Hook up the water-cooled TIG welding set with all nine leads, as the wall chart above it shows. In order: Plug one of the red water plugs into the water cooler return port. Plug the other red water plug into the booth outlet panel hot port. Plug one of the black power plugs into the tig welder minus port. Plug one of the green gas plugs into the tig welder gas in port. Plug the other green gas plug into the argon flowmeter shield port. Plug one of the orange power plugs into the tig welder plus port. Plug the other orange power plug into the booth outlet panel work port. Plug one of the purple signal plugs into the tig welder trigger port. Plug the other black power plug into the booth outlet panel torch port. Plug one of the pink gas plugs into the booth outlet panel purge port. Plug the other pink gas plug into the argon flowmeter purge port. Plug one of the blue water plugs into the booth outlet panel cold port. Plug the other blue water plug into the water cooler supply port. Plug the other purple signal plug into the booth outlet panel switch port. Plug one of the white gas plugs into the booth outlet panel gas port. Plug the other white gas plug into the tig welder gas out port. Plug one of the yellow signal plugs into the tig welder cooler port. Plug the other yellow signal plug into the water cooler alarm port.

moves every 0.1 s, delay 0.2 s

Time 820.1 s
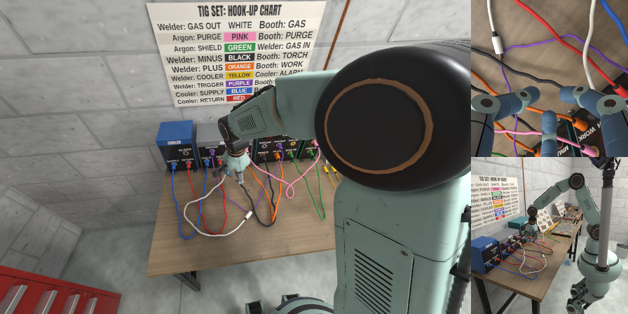C546 R505631344502599512477489597025t500479647i518510646m482510647e538519275 E492546

R507505460497519500500
R507508463497519500500
R506514468498518500500
R504529476498512500500
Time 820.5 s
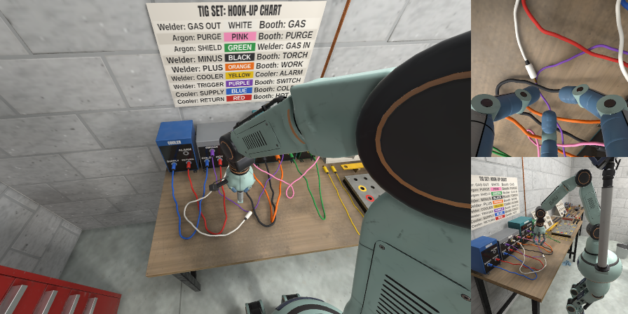C546 R508634326504600507509493599025t500479647i518510646m482510647e541515267 E492546

R502541484499505500500
R501541493499502500500
R501534498
R501524500
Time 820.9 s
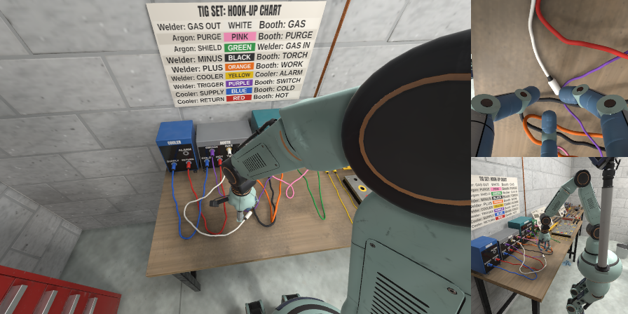C546 R509648320505600505517494598025t500479647i518510646m482510647e537518272 E492546

R500514500
R500506500
hold
hold
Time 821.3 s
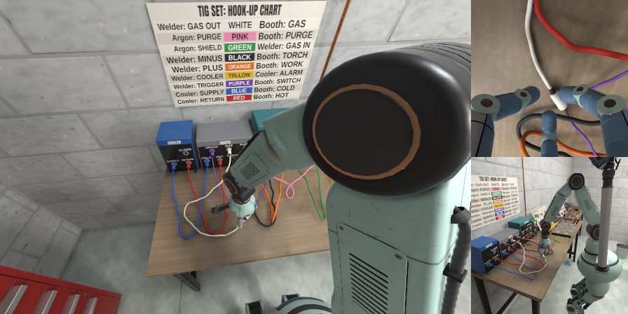C546 R509656320504600505517494598025t500479647i518510646m482510647e534521278 E492546

R501502500
R506510501
R511518503
R509522503
R504521501
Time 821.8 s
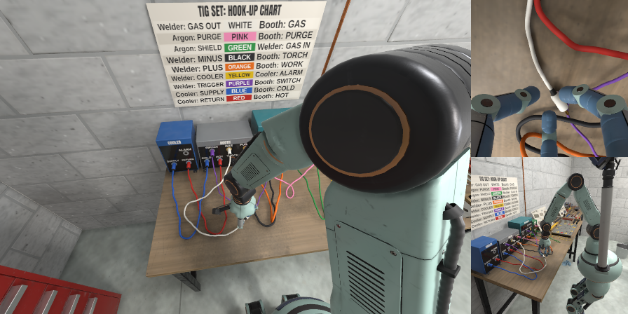C546 R511659320504600505517494598025t500479647i518510646m482510647e533523281 E492546

R501516500
R501510500
hold
R500501500
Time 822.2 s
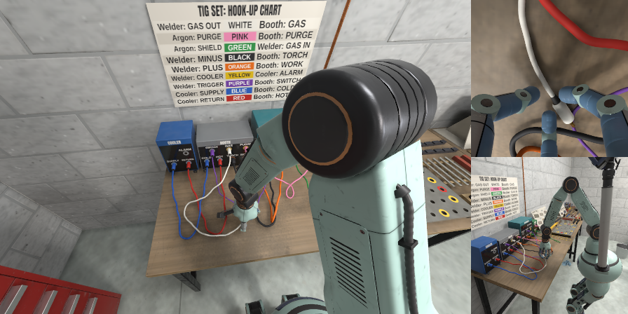C546 R513666321504600505517494598025t500479647i518510646m482510647e531527286 E492546

hold
hold
R500501499501500499500t500505500i496498500m505497500
R499502499503500498500
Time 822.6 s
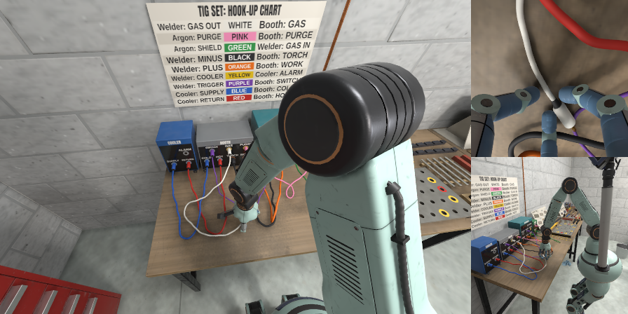C546 R513667321504600505517494598025t500479647i518510646m482510647e531527286 E492546

R499502499504500496500t500505500i496498500m505497500
R498502500505500496500t500505500i496498500m506497499
R498502502504500497500t500504500i496497500m506497499
R498502502504500498500t500504501i496497500
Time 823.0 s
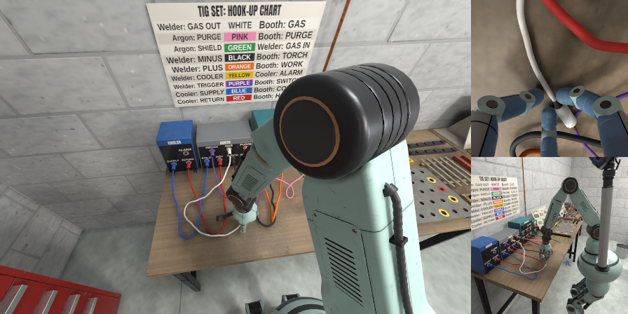C546 R512667320509599510517488598014t500486646i514508647m487507647e529527285 E492546

Rt500503501i500500499m505498500
R499502501501500499500t500503501i501500500m505498500
Rt500504500i501500499m505498500
Rt500504500m505498500
